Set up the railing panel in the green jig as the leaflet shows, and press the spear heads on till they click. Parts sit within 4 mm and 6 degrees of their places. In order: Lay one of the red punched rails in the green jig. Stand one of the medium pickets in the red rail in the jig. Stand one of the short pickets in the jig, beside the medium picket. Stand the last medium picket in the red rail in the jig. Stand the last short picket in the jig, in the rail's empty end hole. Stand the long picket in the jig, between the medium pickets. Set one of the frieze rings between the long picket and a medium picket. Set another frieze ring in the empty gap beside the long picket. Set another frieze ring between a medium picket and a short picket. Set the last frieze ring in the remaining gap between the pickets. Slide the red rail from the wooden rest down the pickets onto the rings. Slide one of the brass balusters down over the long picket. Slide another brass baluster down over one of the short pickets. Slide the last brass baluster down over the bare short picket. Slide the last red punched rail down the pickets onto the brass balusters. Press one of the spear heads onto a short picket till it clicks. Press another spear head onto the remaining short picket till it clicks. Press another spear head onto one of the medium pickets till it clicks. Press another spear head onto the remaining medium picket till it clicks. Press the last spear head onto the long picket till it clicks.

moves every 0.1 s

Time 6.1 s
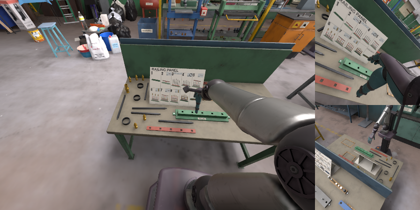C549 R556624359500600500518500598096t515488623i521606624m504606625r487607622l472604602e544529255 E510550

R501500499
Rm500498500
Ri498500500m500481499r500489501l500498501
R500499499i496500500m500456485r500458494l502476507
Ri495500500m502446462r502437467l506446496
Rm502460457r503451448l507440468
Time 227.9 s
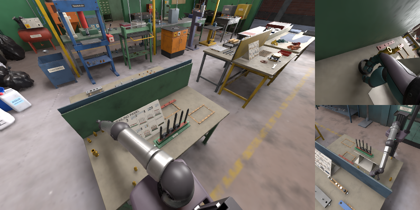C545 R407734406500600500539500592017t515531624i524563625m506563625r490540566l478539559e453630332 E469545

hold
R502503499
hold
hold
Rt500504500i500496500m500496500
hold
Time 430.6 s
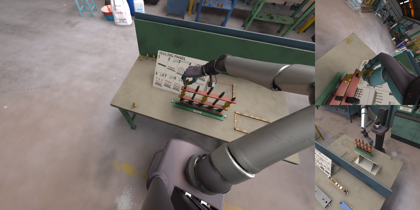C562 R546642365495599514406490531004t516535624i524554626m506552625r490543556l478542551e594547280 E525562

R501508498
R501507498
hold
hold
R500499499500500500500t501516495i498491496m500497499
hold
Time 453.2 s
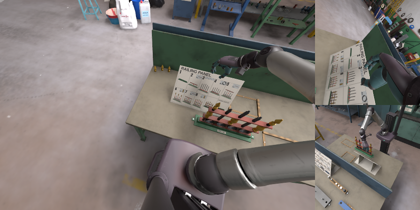C562 R587625368499600510440492580034t515522624i524571625m506571626r490540566l479539559e600546262 E525562

B521553500
B519546499
B516538499
B512529500
B507519500
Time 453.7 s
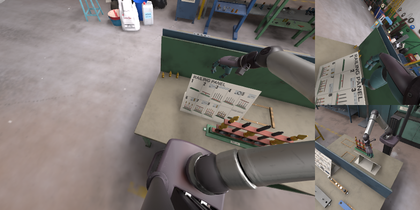C562 R587625368499600510440492580034t515522624i524571625m506571626r490540566l479539559e603546259 E525562

B503508500
hold
hold
hold
hold
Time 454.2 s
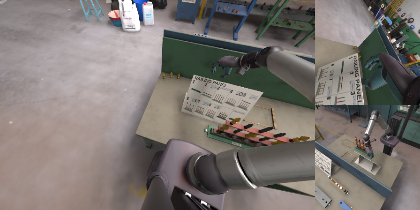C562 R587625368499600510440492580034t515522624i524571625m506571626r490540566l479539559e602546260 E525562

hold
hold
hold
R497499502
R494500506
R488501513499500499500
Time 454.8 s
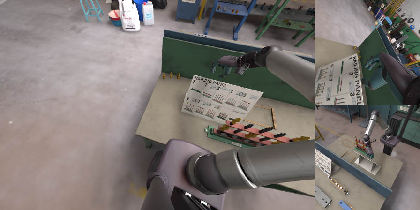C562 R586625369499600510440492580034t515522624i524571625m506571626r490540566l479539559e602546261 E525562

R482502520
R474504529498500499500
R466507535498501499500
R460512540498502499500
R456516542498502499500
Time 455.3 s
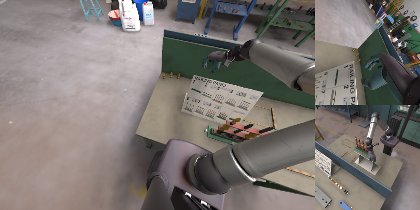C562 R577627380500600507440494580034t515522624i524571625m506571626r490540566l479539559e598548275 E525562

R453521542499502499500
R453525540499503498500
R453530538499503498500
R453533537499503498500
R454536536499502498500
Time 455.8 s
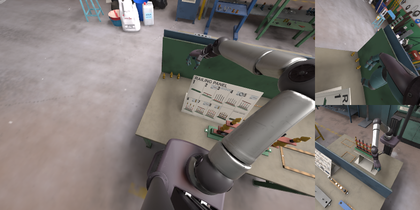C562 R556639399502600503443499582034t515522624i524571625m506571626r490540566l479539559e587554296 E525562

R456537535499502498500
R457539534499502498500
R459540534499502498500
R459542533499502498500
R461544533499502498500
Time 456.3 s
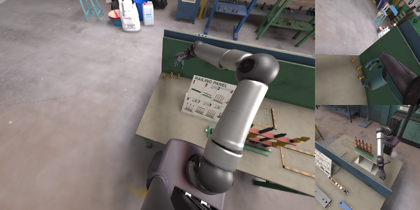C562 R537656414505600500446503584034t515522624i524571625m506571626r490540566l479539559e573566315 E525562

R462545532500503500500
R464546532500504501500
R468545530501505502500
R471543527501506503500
R477537521502506503500
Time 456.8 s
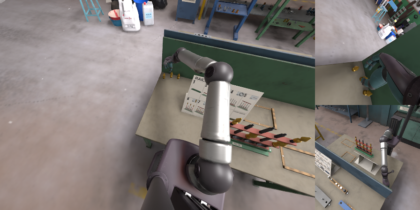C562 R523674427504600499450503586034t515522624i524571625m506571626r490540566l479539559e558586328 E525562

R482530517502505503500
R488521511502504503500
R493514507501503502500
hold
R499502501
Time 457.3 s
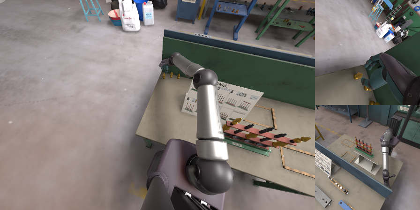C562 R516685433500600500456500590034t515522624i524571625m506571626r490540566l479539559e552598331 E525562

hold
hold
hold
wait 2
R501498498
hold
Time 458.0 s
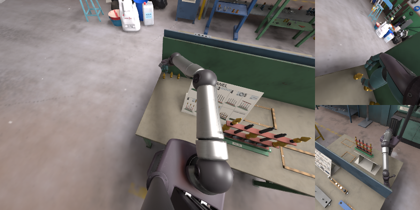C562 R516686433500600500456500590034t515522624i524571625m506571626r490540566l479539559e552598331 E525562

hold
R501498498
hold
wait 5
R501505498
R501512498
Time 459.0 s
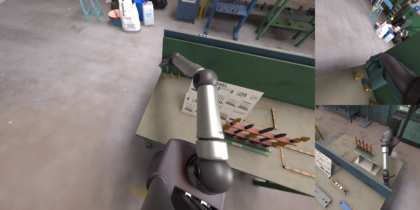C562 R516685433500600500456500590034t515522624i524571625m506571626r490540566l479539559e552598331 E525562

R501523497
R501529497
R501530497
R501527498
R500520498
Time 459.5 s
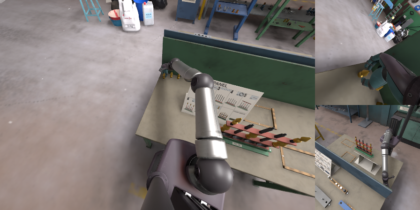C562 R517697433500600500456500590034t515522624i524571625m506571626r490540566l479539559e552606332 E525562

R500513499
R500507498
hold
hold
hold
Rt500505500i500496500m500494500
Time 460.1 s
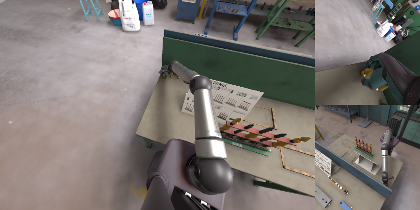C562 R517701433500600500456500590034t515522624i524571625m506571626r490540566l479539559e551609333 E525562

hold
Rt500505500i500496500m500494499
Rt500504500i500496500m500494499
Rt500504500i500496500m500495500
Rt500504500i500495500m500496500
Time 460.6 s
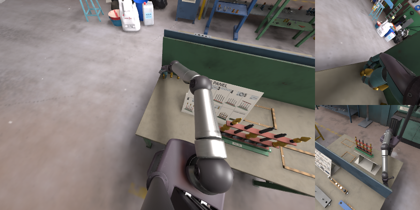C562 R517701433500600500456500590019t515530624i524565625m506561625r490540566l479539559e551609333 E525562

Rt500504500i500495500m500496500
Rt500504500i500495500m500498500
Rt500504500i500495500m500501500
Rt500504500i500495500
Rt500499500i500495500
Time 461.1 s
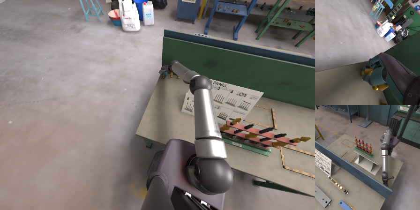C562 R517701433500600500456500590010t515535625i524558626m506560625r490540566l479539559e551609333 E525562

Rt500502499i500499499m500499499
Rt501508498i499498499m500496499r500500499l500501499
Rt501512496i499497498m500495498r500500497l501500497
Rt501510497i499496498l501500497
Rt501510497i499494498m500494498r500500497l501500497
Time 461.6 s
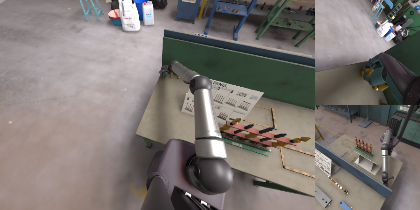C562 R517701433500600500456500590006t515537624i524557625m506559625r490540564l479539557e551609333 E525562

Rt501509497r500500497l501500497
hold
Rr500501497l500500498
hold
hold
R501496498r500501498l500501499
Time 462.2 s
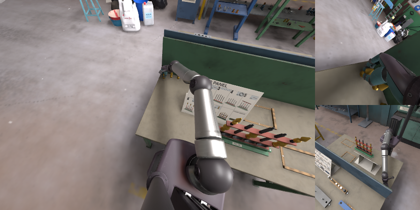C562 R517701433500600500456500590006t515537624i524556625m506559625r490541559l479539553e551609333 E525562

R501493498
R501485498
R502477498m500495497r500501498l500501499
R505467496
R508459492500500499500l500501499
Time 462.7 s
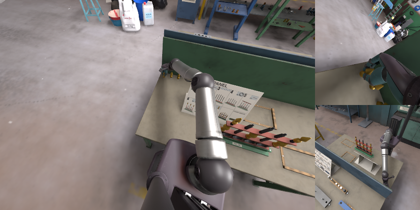C562 R517695432500600500456500590005t515537624i524556625m506558625r490542556l478541551e553603332 E525562

R512450488499499498500t502512496i498494498m499494497r499501499l500501499
R515445483499499498500t502513496i498493498m499493497
R519442479499499497500t502514495i498493497
R523441474499499497500i499492497
R525441471499498496500
